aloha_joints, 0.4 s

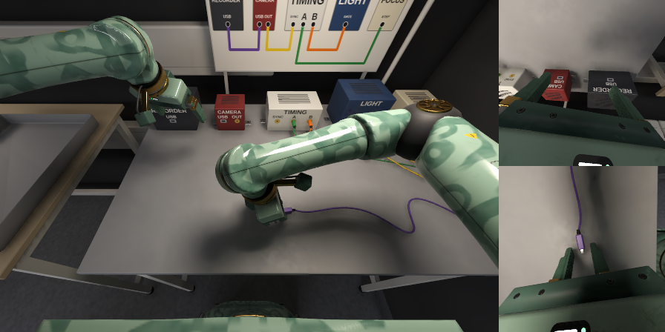R joints 91 11 -101 113 130 -136 56, 364 -76 27, 8 -42 -91, -99 -16 -1, 32. L joints 108 44 -96 103 102 -85 72, 581 184 153, 41 -10 -91, 25 97 1, 110. Torso joints 285. Base. Head 0 52. Camera 163 0 463, 61 0 -79, 0 -100 0
[1.882, 0.767, -1.671, 1.804, 1.777, -1.479, 1.260, 1.00, 1.593, 0.189, -1.761, 1.973, 2.269, -2.376, 0.979, 0.29, 0.285, 0.000, 0.000, 0.000, 0.001, 0.909]

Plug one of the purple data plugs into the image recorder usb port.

[1.882, 0.766, -1.671, 1.803, 1.777, -1.479, 1.260, 1.00, 1.567, 0.191, -1.767, 1.962, 2.236, -2.373, 0.968, 0.29, 0.285, 0.000, 0.000, 0.000, 0.001, 0.909]
